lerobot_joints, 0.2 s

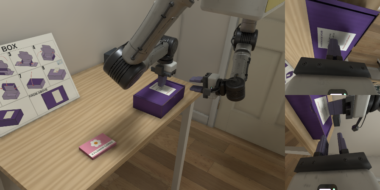R joints 4 24 -106 99 -79 -98 17, 147 -49 905, 98 6 -18, 18 1 98, 29. L joints 28 19 -84 107 29 -91 -3, 271 8 890, 3 0 -100, -100 -6 -3, 0. Torso joints 706. Base. Camera -238 873 1408, 50 -71 -51, -80 -60 5
{"right_j1.pos": 4.4, "right_j2.pos": 23.5, "right_j3.pos": -106.0, "right_j4.pos": 99.2, "right_j5.pos": -79.0, "right_j6.pos": -98.3, "right_j7.pos": 16.8, "right_grip.pos": 31, "left_j1.pos": 28.0, "left_j2.pos": 19.4, "left_j3.pos": -83.7, "left_j4.pos": 107.0, "left_j5.pos": 28.5, "left_j6.pos": -90.7, "left_j7.pos": -3.0, "left_grip.pos": 0, "t1.pos": 706.1, "forward.pos": 0.0, "left.pos": 0.0, "turn_left.pos": 0.0}

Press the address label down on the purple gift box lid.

{"right_j1.pos": 0.9, "right_j2.pos": 29.2, "right_j3.pos": -104.3, "right_j4.pos": 103.7, "right_j5.pos": -83.6, "right_j6.pos": -97.2, "right_j7.pos": 16.8, "right_grip.pos": 63, "left_j1.pos": 26.2, "left_j2.pos": 19.5, "left_j3.pos": -85.0, "left_j4.pos": 107.5, "left_j5.pos": 26.8, "left_j6.pos": -90.5, "left_j7.pos": -1.7, "left_grip.pos": 26, "t1.pos": 707.1, "forward.pos": -0.1, "left.pos": 0.0, "turn_left.pos": 0.0}
